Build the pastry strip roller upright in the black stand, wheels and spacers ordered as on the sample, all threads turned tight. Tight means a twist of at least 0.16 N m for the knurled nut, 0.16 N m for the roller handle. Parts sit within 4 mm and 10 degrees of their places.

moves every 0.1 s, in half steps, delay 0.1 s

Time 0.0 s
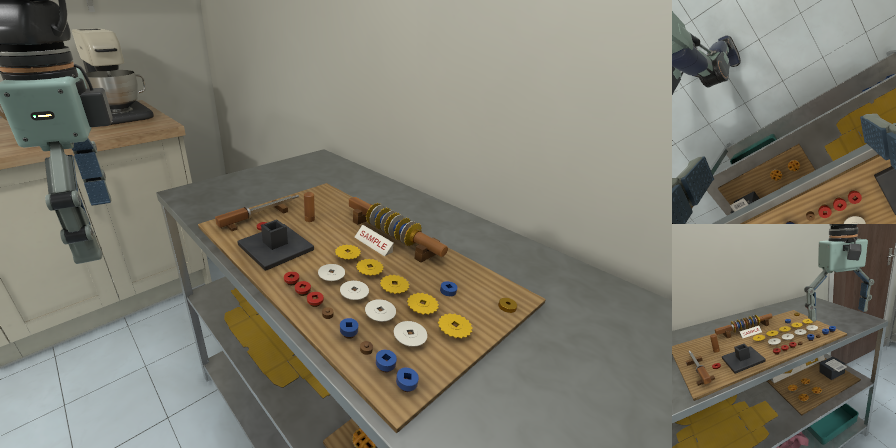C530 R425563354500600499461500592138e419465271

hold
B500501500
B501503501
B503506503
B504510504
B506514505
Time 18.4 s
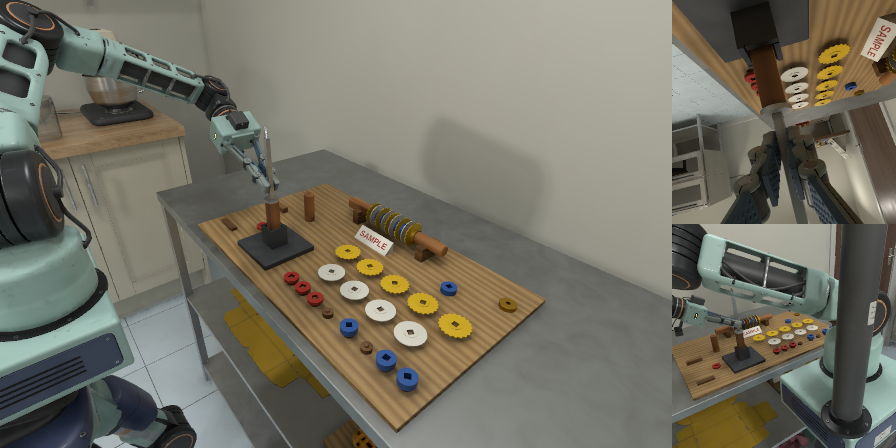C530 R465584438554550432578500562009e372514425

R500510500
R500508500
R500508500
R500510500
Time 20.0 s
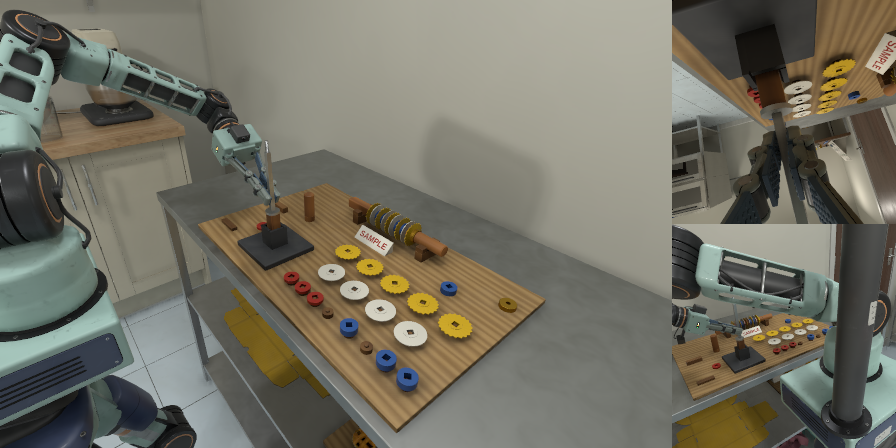C530 R465591438554550432578500562009e372518427

hold
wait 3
R500500500500500500525
hold
hold
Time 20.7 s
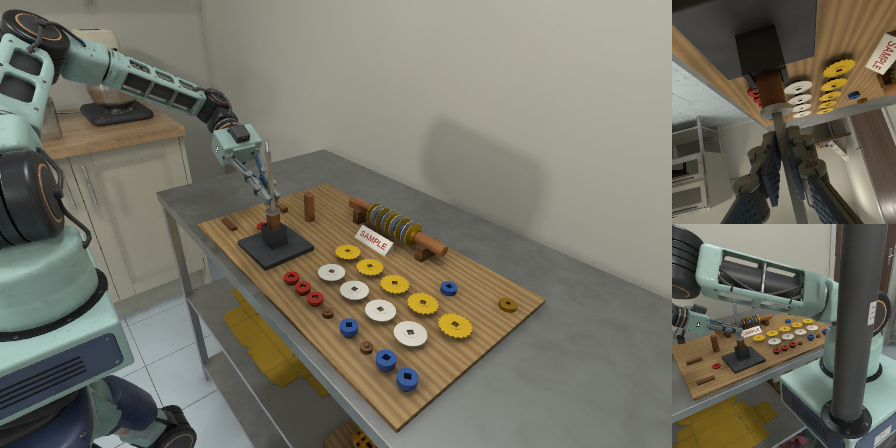C530 R465591438554550432578500562012e372518427

hold
hold
hold
hold
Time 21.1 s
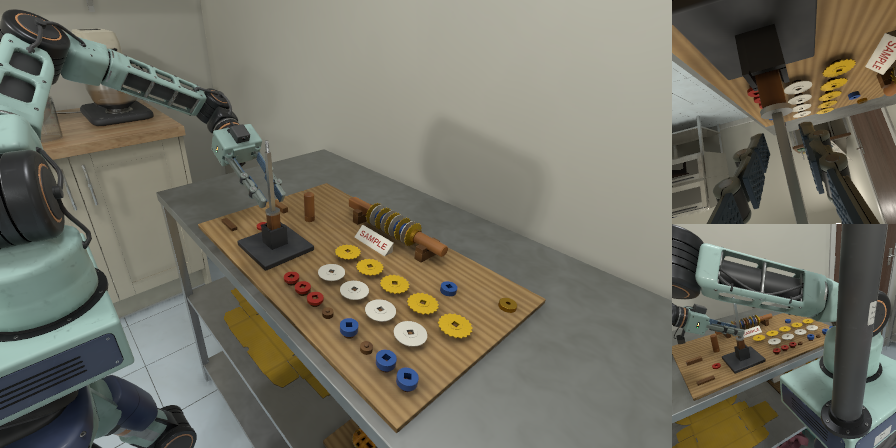C530 R465591438554550432578500562034e372518427

hold
hold
R494492509
R486480518
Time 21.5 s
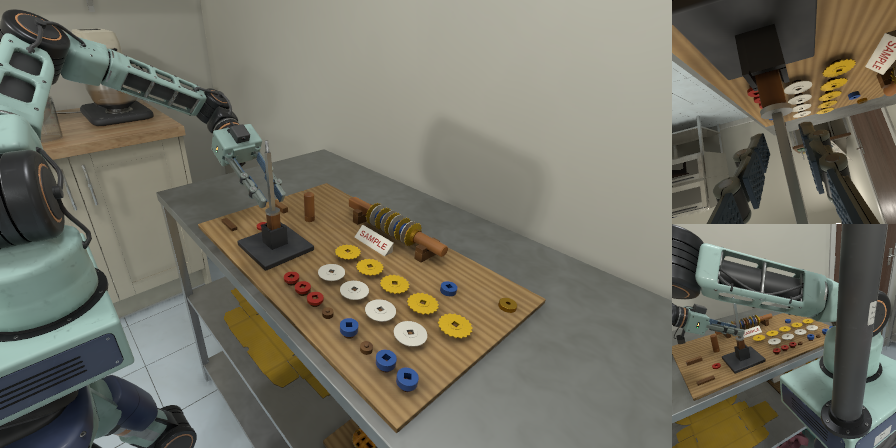C530 R465591438554550432578500562034e372518427

R478456528505498504500
R474436533510496508533
R472418532514492514500
R475408531517490517500
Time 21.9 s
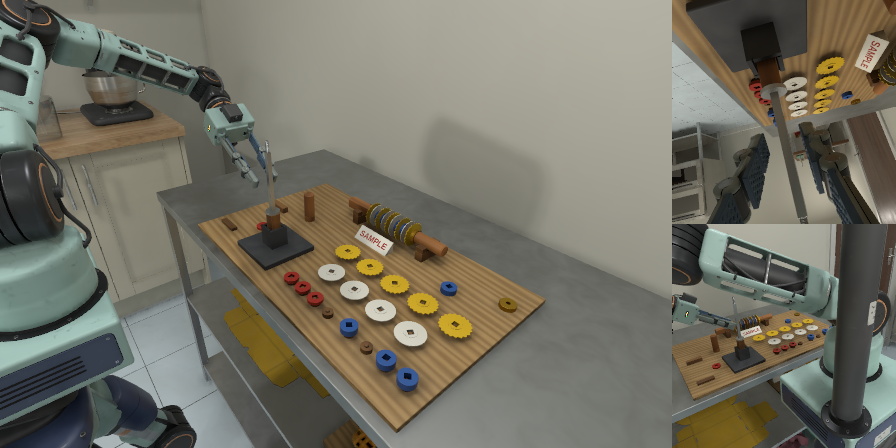C530 R459578445553557437576501565042e372508422

R477400530520488519500
R478404528520488519500
R484412524519490518500
R496426516517490517500
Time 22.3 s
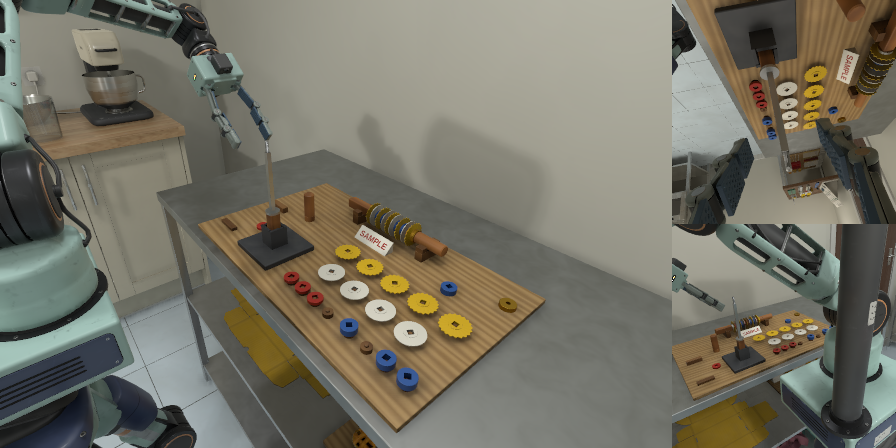C530 R454557451549573452570500572067e376490410

R521450496517490517500
R546472476516490519500
R571488457515490521500
R585496450515488521500
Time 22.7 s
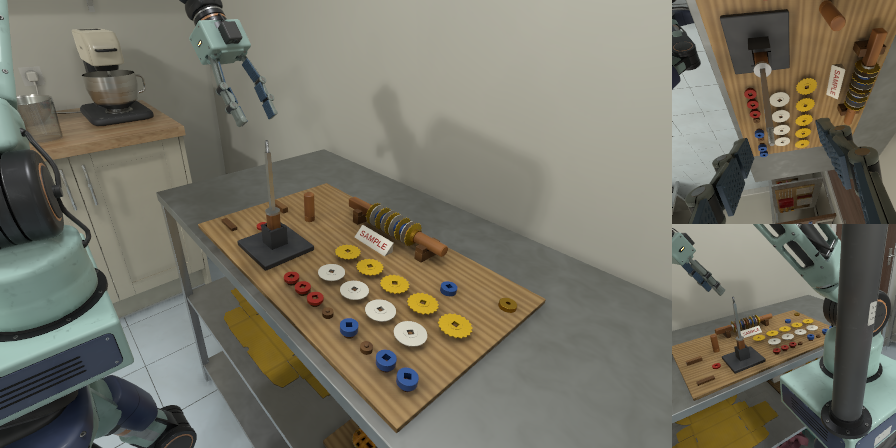C530 R463549447540585465564501577067e385478400

R591500446517488522500
R588506447519488523500
R584526452518488525500
R576548461517488526500
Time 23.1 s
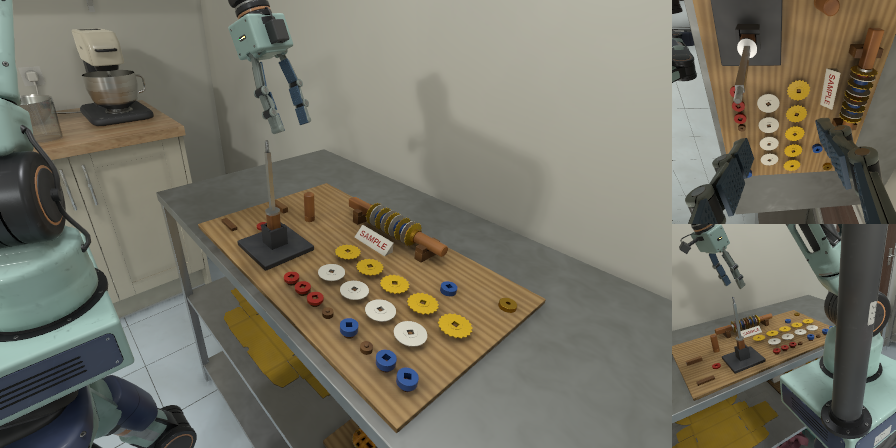C530 R480550437528594479557501582067e396471392

R565570472515486527500
R550586483514486525500
R543594489514488525500
R542596491514488525500e574534536
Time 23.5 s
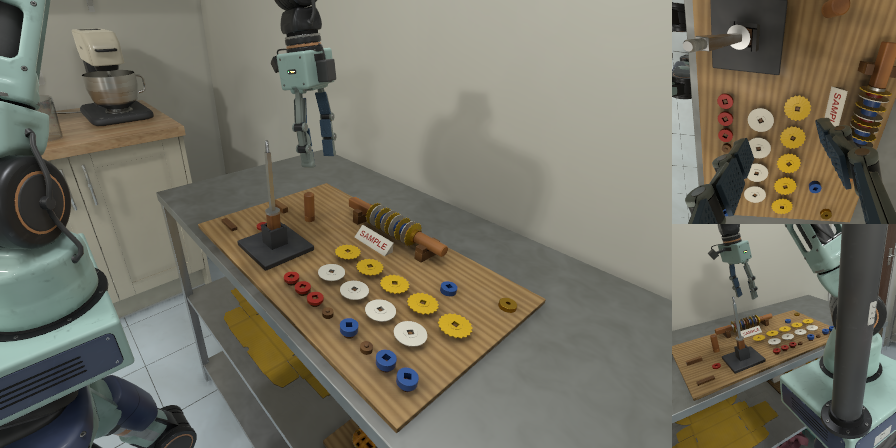C530 R493567431510599492549503587067e412472393

R543596489514488525500e581542535
R540596490514488523500
R541596488514488523500
R541596489514488525500
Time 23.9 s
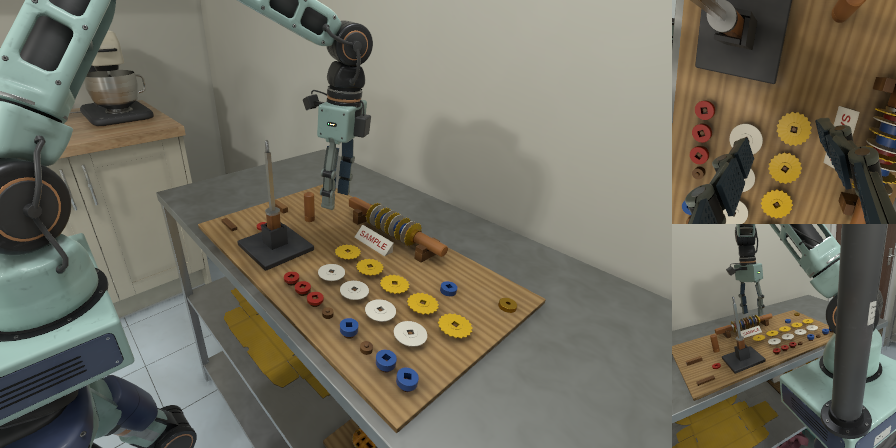C530 R504591429488599503539502592067e436484402

R533590492512490524500
R521584496511492522500
R510562497507494514500
R503540499505496509500
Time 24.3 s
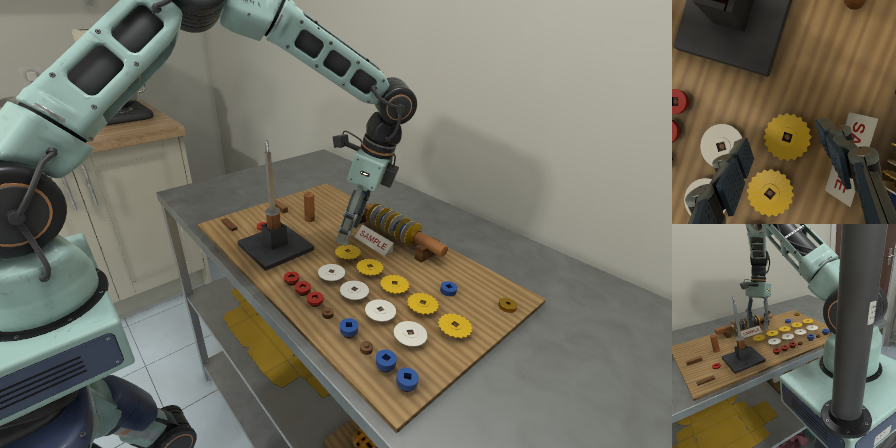C530 R509607427473596509534501594067e451496403

R500516500
hold
hold
R500500500
